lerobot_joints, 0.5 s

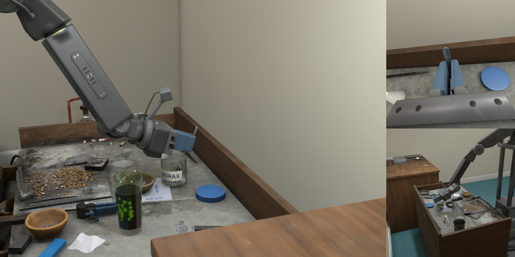R joints 21 116 32 144 43 18, 597 -103 547, 94 8 -34, 9 -100 1, 7. Camera 312 -1017 892, 30 90 -31, 95 -31 0
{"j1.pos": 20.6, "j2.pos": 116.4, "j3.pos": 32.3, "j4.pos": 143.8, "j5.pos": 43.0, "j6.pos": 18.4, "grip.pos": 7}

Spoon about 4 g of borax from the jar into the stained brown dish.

{"j1.pos": 18.6, "j2.pos": 110.4, "j3.pos": 36.2, "j4.pos": 133.9, "j5.pos": 26.9, "j6.pos": 28.2, "grip.pos": 0}
